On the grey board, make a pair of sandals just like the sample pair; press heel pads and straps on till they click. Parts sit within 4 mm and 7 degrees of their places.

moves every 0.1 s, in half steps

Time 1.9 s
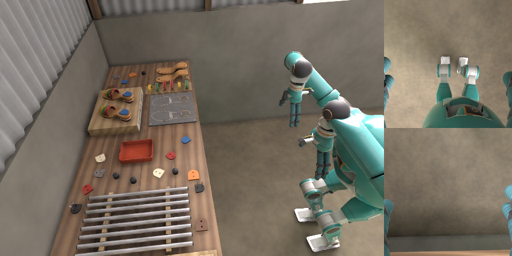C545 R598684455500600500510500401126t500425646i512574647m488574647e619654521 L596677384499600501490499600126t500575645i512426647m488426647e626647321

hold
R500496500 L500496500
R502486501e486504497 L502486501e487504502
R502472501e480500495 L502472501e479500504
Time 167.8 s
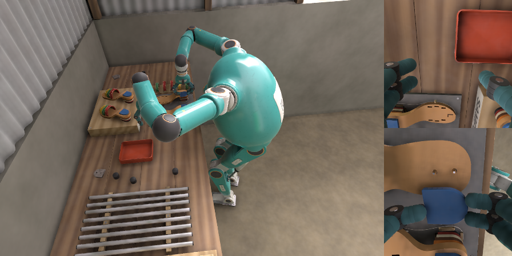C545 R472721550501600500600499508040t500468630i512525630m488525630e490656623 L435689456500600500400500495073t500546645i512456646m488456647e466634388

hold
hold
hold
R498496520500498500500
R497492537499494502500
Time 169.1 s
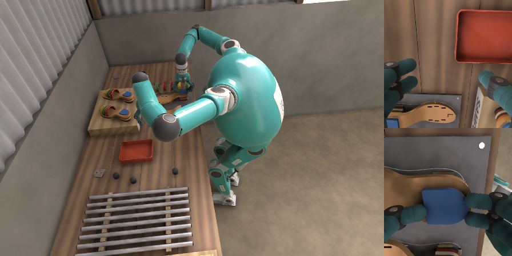C545 R472724559500600500599500512040t500468629i512526630m488525630e498656629 L435689456500600500400500495073t500546645i512456646m488456647e466634388

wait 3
R500502500t500507498i500495499m500494498
R500500500500500500500t500503500i500498500m500498500
Rt500499500i500501500m500501500
R499498502t500498500i500502500m500502500
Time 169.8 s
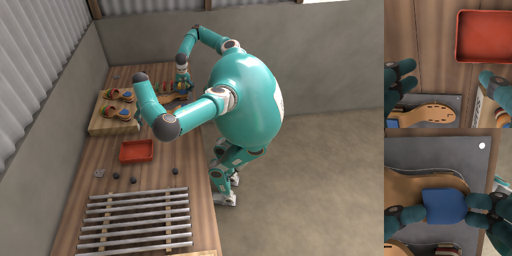C545 R472723559500600500599500513041t500468629i512526630m488526631e498656629 L435689456500600500400500495073t500546645i512456646m488456647e466634388

R499492502t500496500i500504500m500504500
R496484500t500495502i500505500m500505500
R479472497t500494507i500509507m500510507
R464466495
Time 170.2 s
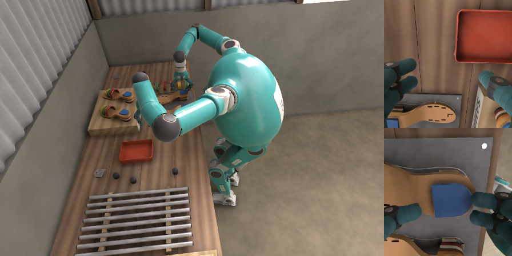C545 R468719559500600500599500512054t500462633i512534634m488534634e498654629 L435689456500600500400500495073t500546645i512456646m488456647e466634388

R472476496t500499504m500506505
hold
hold
hold
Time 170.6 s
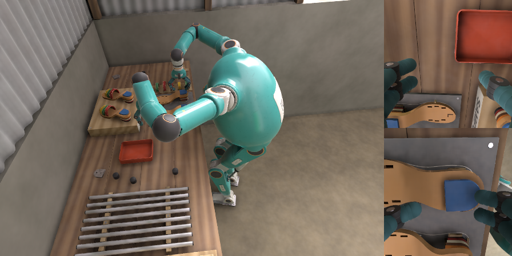C545 R466717558500600500599500512058t500462636i512537637m488537637e496653628 L435689456500600500400500495073t500546645i512456646m488456647e466634388

R482510499
R467520497
R476524498
R492524498
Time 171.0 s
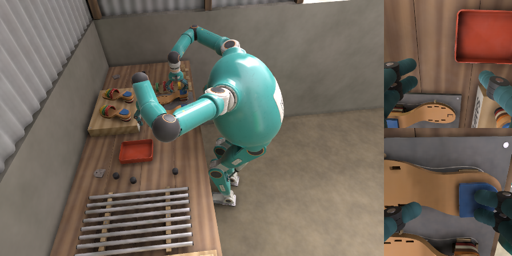C545 R462721558500600500599500513057t500462636i512537637m488537637e494655626 L435689456500600500400500495073t500546645i512456646m488456647e466634388

R500520500e498504499
R500522500
R500522500i500501502
Rm500501502
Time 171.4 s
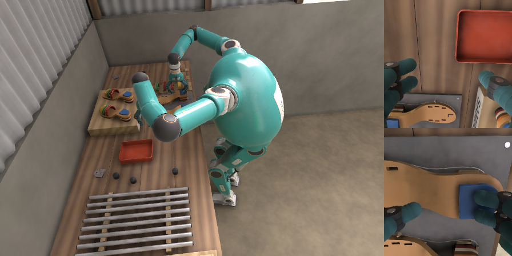C545 R462722558501600500599499513057t500462636i512536635m488536635e493656626 L435689456500600500400500495073t500546645i512456646m488456647e466634388

R500518500t500500501i500502503m500501503 L497500501
R500516500
R500502500m500502504
R502486501i500503504
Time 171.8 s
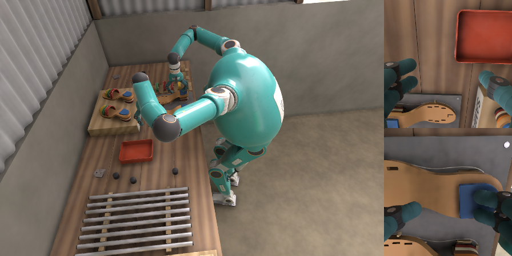C545 R462721558502600500599498513057t500462636i512536637m488537637e493655625 L435689456500600500400500495073t500546645i512456646m488456647e466634388

R517476503
R532472504i500501500m500501500
R526482503i500499499m500499499
Rm500499498
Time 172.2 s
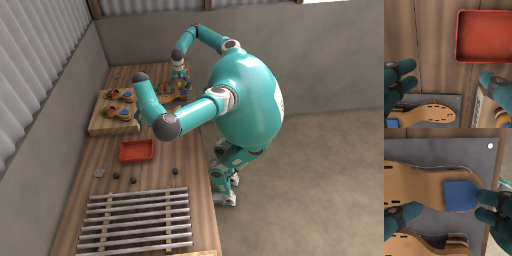C545 R466717558500600500599500512058t500462637i512538638m488538638e496653628 L435689456500600500400500495073t500546645i512456646m488456647e466634388

Ri500499499
hold
hold
Rt500495503i500505503m500505503
Rt500483509i500517509m500516509
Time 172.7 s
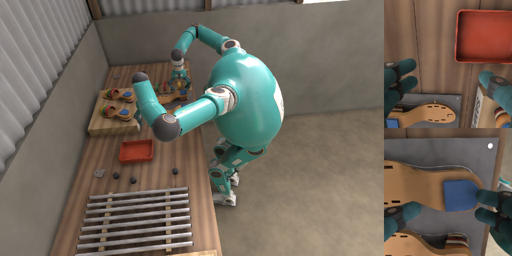C545 R466717558500600500599500512063t500459638i512540639m488540639e496653628 L435689456500600500400500495073t500546645i512456646m488456647e466634388

Rt500472510i500529510m500529510
Rt500471506i500526506m500527507
Rm500516502
Rt500489498i500510499m500510499
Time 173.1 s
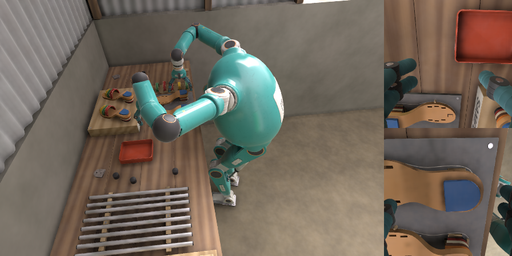C545 R466717558500600500599500512124t500428646i512569647m488569648e496653628 L435689456500600500400500495073t500546645i512456646m488456647e466634388

Rt500496499
hold
Rt500499500
Rt500504499i500495500m500495500
Rt500502499m500481505
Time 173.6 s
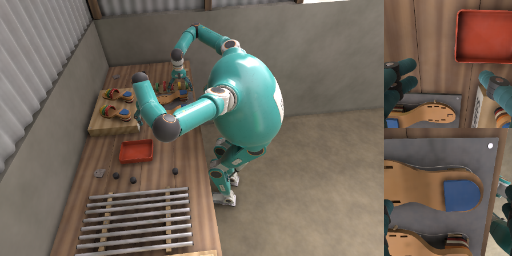C545 R466717558500600500599500512126t500426646i512573647m488573647e496653628 L435689456500600500400500495073t500546645i512456646m488456647e466634388

Ri500495500m500475506
Rt500504500i500493500m500475504
Rt500505501i500492501m500475502
Rt500506501i500492500m500475500
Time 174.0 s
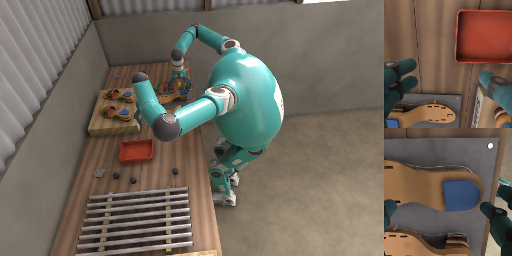C545 R466717558500600500599500512106t500431645i512564647m488544652e496653628 L435689456500600500400500495073t500546645i512456646m488456647e466634388

Rt500507501i500492500m500475498
Rt500507500i500493499m500476496
Rt500509499m500477494
Rt500508500m500482494
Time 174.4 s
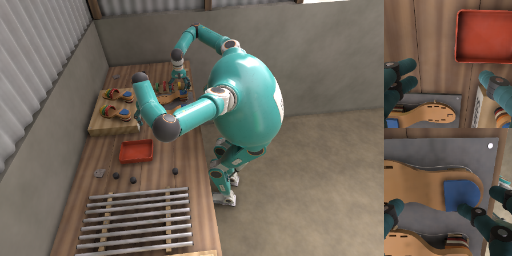C545 R466717558500600500599500512078t500439646i512555647m488515649e496653628 L435689456500600500400500495073t500546645i512456646m488456647e466634388

Rt500505500i500499500
hold
hold
R500490521500478500500
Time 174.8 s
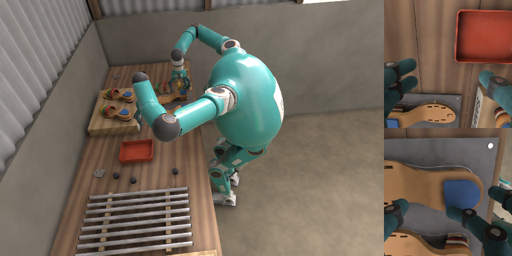C545 R466717558500600500599500512068t500444646i512554647m488504645e496653628 L435689456500600500400500495073t500546645i512456646m488456647e466634388

R498482545500452500500
R497484570502430501500
R496490583502416501500e569484537
R496496588500408500500e570482531
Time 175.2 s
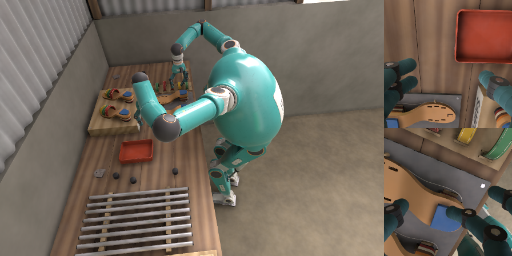C545 R465714572500600500582500557068t500444646i512554647m488504645e508650634 L435689456500600500400500495073t500546645i512456646m488456647e466634388

R496500588501406498500
R494504587502406501500
R495512582502412501500
R497522563500432500500
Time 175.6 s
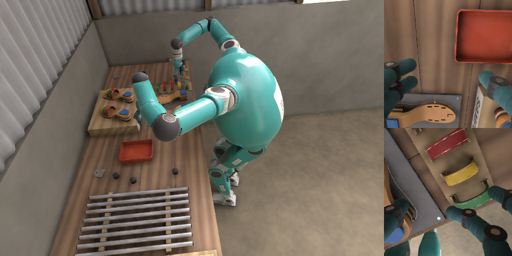C545 R464715591500600500527500596068t500444646i512554647m488504645e522648640 L435689456500600500400500495073t500546645i512456646m488456647e466634388

R500530541500454500500
R499522522502476501500
hold
hold
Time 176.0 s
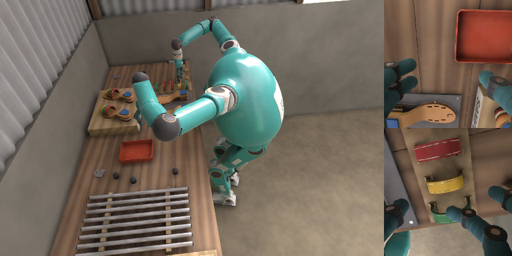C545 R464719597500600500506500600068t500444646i512554647m488504645e525649641 L435689456500600500400500495073t500546645i512456646m488456647e466634388

hold
R498520495500502500500t500510500i500495500m500500502
R498540492500504500500
R497550494i500495500
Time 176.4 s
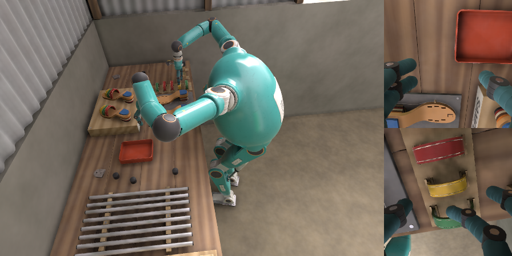C545 R464723595500600500508500600060t500451646i512551647m488505646e523651641 L435689456500600500400500495073t500546645i512456646m488456647e466634388

R498550496500502500500t500505499i500495500
R499540497t500504500i500495500e489510499
R500524500t500505500i500495500e494504499 Le500500500
R500508500t500505500i500495500
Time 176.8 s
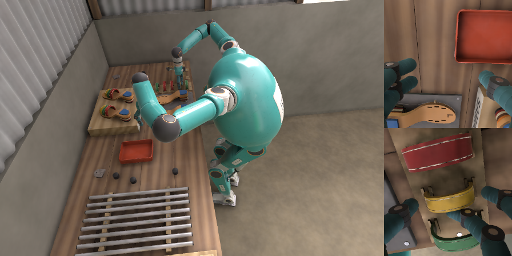C545 R463732595500600500508500600051t500457646i512546647m488504647e521654640 L435689456500600500400500495073t500546645i512456646m488456647e466634388

Rt500505500i500495500
Rt500505500i500495500
Rt500505500i500495500
R500500500t500505500i500495500
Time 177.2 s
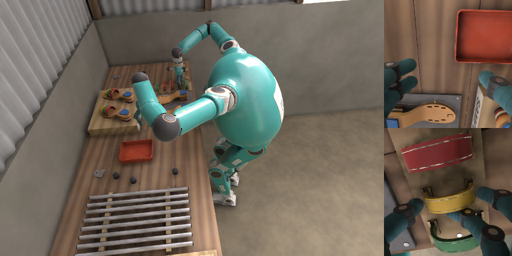C545 R463732595500600500508500600042t500463646i512540647m488504647e521654640 L435689456500600500400500495073t500546645i512456646m488456647e466634388

Rt500505500i500495500
Rt500505500i500495500
Rt500501500i500499500
Rt500505499i500496500m500496499
Rt500510498i500492499m500492497
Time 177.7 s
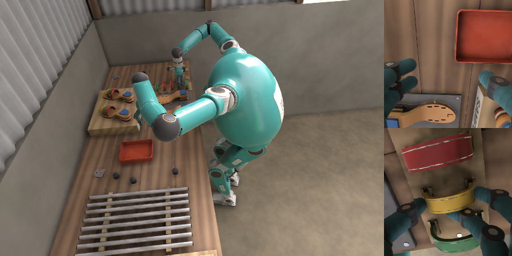C545 R463732595500600500508500600037t500466646i512537647m488504647e521654640 L435689456500600500400500495073t500546645i512456646m488456647e466634388

Rt500514496i500489498m500490495
Rt500512497
Rt500513497i500486498m500495498
Rm500497500
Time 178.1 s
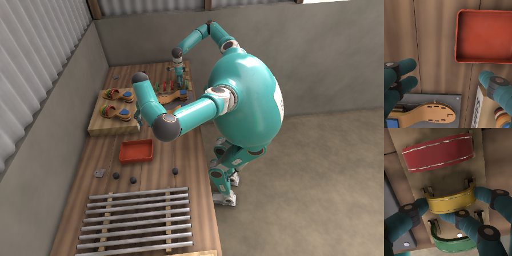C545 R463732595500600500508500600030t500469645i512537647m488496644e521654640 L435689456500600500400500495073t500546645i512456646m488456647e466634388

Rm500498500
Ri500485498
R500500500
R499496497
R499474497
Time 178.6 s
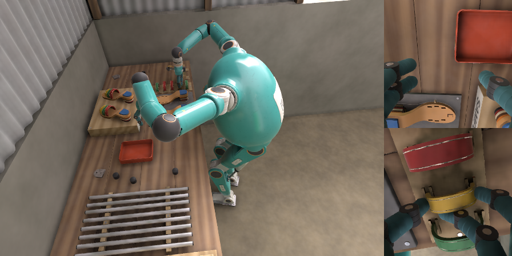C545 R464731595500600500508500600029t500470645i512538647m488496644e521654640 L435689456500600500400500495073t500546645i512456646m488456647e466634388

R498444495
R495414484
R488402468
R476424433
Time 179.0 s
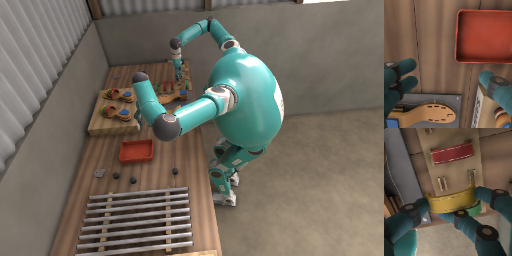C545 R462713589499600500509500600029t500470645i512538647m488496644e520648639 L435689456500600500400500495073t500546645i512456646m488456647e466634388

R464460401e408500464
R457484386e392504450
R456496383
R459500382
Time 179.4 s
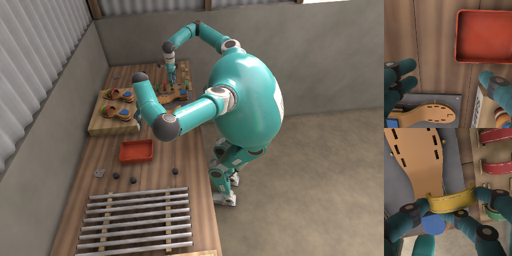C545 R453709564500600500508500600029t500470645i512538647m488496644e498649629 L435689456500600500400500495073t500546645i512456646m488456647e466634388

R459502382
R457500381
R457500381
R459500382497500501500e430500400
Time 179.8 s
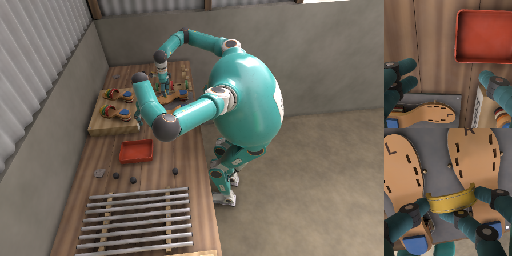C545 R444710538500600501508499600029t500470645i512538647m488496644e478652609 L435689456500600500400500495073t500546645i512456646m488456647e466634388

R459508387
R467534405
R474560428
R484566456
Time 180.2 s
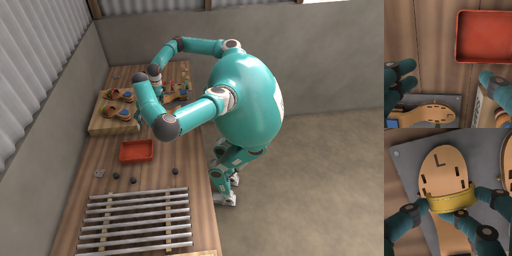C545 R437719519501600500508500600029t500470645i512538647m488496644e468656590 L435689456500600500400500495073t500546645i512456646m488456647e466634388

R492554477
R498530492
hold
hold
hold
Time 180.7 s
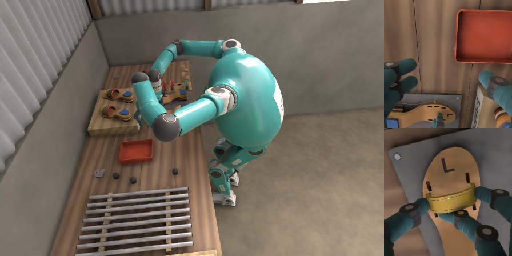C545 R437724517500600500508500600029t500470645i512538647m488496644e467660587 L435689456500600500400500495073t500546645i512456646m488456647e466634388

R492508498501502507500t500511498i500484497m500499500
R487516495500502512500
R489518496501502510500
R494514499
